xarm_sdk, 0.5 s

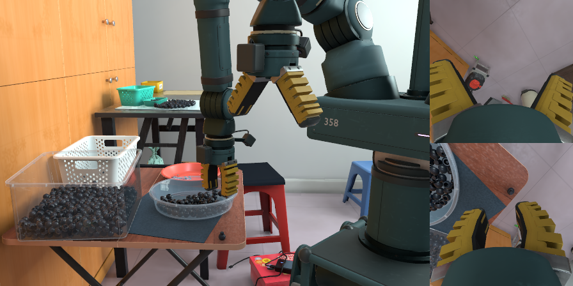R 369 -286 647, -1 0 -100, 0 100 0, 38. L 525 -8 858, 0 0 -100, 0 100 0, 87. Camera 958 353 953, -65 -72 -22, -74 67 0
right.set_servo_cartesian([369.1, -285.9, 647.3, -180.0, -0.4, 180.0])
right.set_gripper_position(371)
left.set_servo_cartesian([525.4, -7.7, 858.4, -180.0, 0.1, -180.0])
left.set_gripper_position(848)

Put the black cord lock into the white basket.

right.set_servo_cartesian([378.4, -263.7, 585.4, -180.1, -0.2, 180.0])
right.set_gripper_position(354)
left.set_servo_cartesian([525.5, -7.7, 858.2, -180.0, 0.0, -180.0])
